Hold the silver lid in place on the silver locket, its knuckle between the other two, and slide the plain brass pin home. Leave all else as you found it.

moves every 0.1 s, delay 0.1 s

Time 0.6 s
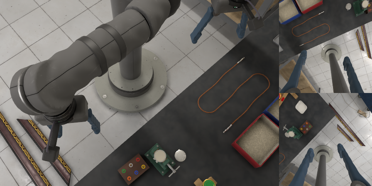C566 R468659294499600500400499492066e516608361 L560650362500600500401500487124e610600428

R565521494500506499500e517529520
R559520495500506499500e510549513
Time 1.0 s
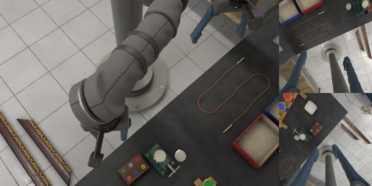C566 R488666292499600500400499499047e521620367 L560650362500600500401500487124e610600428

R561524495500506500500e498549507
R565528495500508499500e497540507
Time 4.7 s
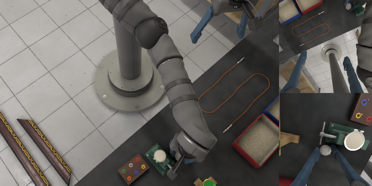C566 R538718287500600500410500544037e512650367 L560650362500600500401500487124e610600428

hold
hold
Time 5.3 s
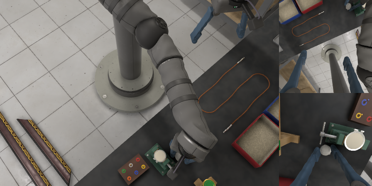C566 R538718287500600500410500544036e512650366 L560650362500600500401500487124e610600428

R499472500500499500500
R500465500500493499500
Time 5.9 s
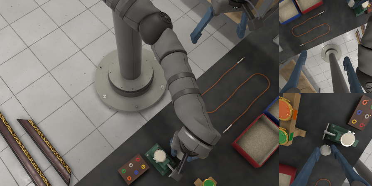C566 R538707287501600499404501527036e515646368 L560650362500600500401500487124e610600428

R499488500500475499500
R499489499500475499500
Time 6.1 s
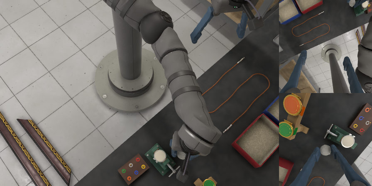C566 R538705287502600499401502512036e515646368 L560650362500600500401500487124e610600428

R499489499500476499500
R499490500500476499500
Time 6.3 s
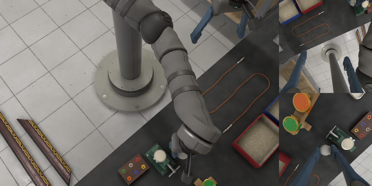C566 R538703287502600499400502498036e515646368 L560650362500600500401500487124e610600428

R498491500500476499500
R497491500500475499500
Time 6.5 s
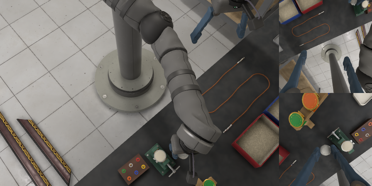C566 R538701287503600500401503484036e515646368 L560650362500600500401500487124e610600428

R497492500500475499500e496503497
R497492500500475499500
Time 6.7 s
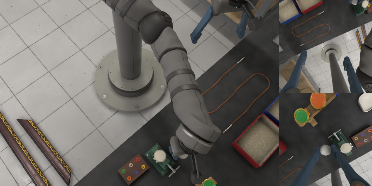C566 R537700287504600500405504470036e515646367 L560650362500600500401500487124e610600428

R497493500501476499500
R497493499501476498500
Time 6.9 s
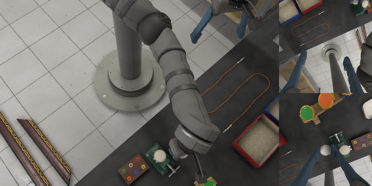C566 R537699287504600501410504457036e514647367 L560650362500600500401500487124e610600428

R496493499501476498500
R496494499501476498500
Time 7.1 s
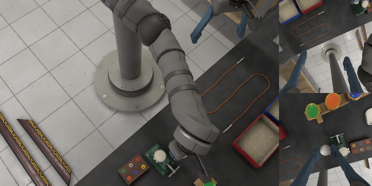C566 R536698287505600502417505445036e513646366 L560650362500600500401500487124e610600428

R496494499500475499500
R495495499500475499500
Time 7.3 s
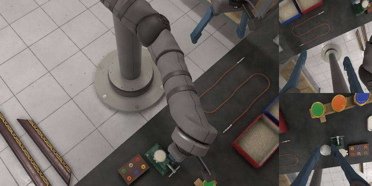C566 R535697287506600503425506434036e513646365 L560650362500600500401500487124e610600428

R495495499501475499500
R494496499501476499500
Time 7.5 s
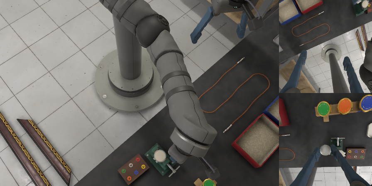C566 R535696287506600504436507424036e512646364 L560650362500600500401500487124e610600428

R494496499501476499500
R493497499501476499500
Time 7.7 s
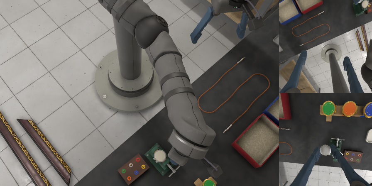C566 R534695286506600505447508416036e511646363 L560650362500600500401500487124e610600428

R493497499501475499500
R492498498501475499500
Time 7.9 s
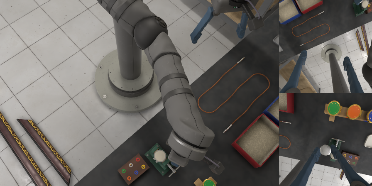C566 R533695286505600507459508409036e511646362 L560650362500600500401500487124e610600428

R491498498501476499500
R491499498501476499500
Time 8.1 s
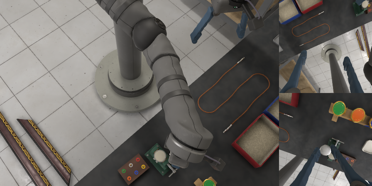C566 R531694286505600508473509404036e509645361 L560650362500600500401500487124e610600428

R491500499501476500500
R491500498501476500500
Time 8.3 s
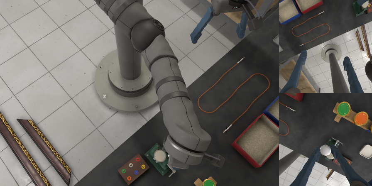C566 R530694286504600509486509401036e508645360 L560650362500600500401500487124e610600428

R490500498501477500500
R493500499501483500500
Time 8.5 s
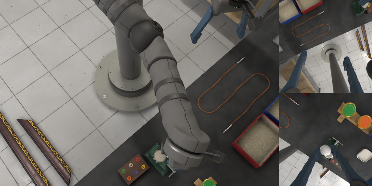C566 R528694285502599510500510401036e507646359 L560650362500600500401500487124e610600428

hold
hold
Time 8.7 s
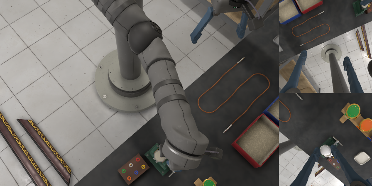C566 R527694285502599511507511401036e507646358 L560650362500600500401500487124e610600428

hold
hold
